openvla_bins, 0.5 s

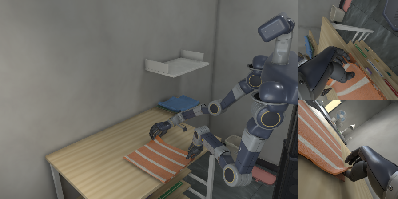R 38 260 1670, -59 78 19, -59 -26 -76, 21, tips 15 29 124, 21 65 126, 4 66 126, -13 67 122, -28 67 110. L 240 336 1470, -55 72 42, -63 -2 -78, 37, tips 15 -24 125, 21 -79 125, 4 -72 125, -13 -74 122, -29 -78 110. Base. Camera 1735, -3 -92 -39

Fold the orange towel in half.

126 126 126 128 128 128 81 128 129 128 128 126 127 128 127 128 128 128 127 129 130 128 129 127 129 128 128 128 145 128 125 128 128 128 128 128 119 127 128 124 128 128 128 128 128 128 128
